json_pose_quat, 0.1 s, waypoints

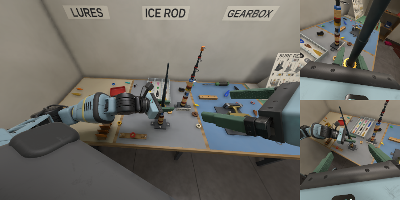R 413 -51 332, 38 68 -63, 87 -49 0, 110. L 522 89 146, 65 -66 -37, -72 -70 0, 32. Base. Head 26 46. Camera 202 34 505, 63 30 -72, 44 -90 0
{"right": {"position": [0.413, -0.051, 0.332], "rotation": [0.218, -0.779, -0.455, -0.373], "gripper": 0.110}, "left": {"position": [0.522, 0.089, 0.146], "rotation": [0.216, 0.764, -0.322, 0.516], "gripper": 0.032}, "base": [0.000, 0.000, 0.000], "head": [0.452, 0.800]}

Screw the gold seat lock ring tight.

{"right": {"position": [0.414, -0.050, 0.332], "rotation": [0.219, -0.777, -0.460, -0.371]}, "left": {"position": [0.506, 0.110, 0.146], "rotation": [0.213, 0.766, -0.323, 0.514], "gripper": 0.031}, "head": [0.455, 0.793]}
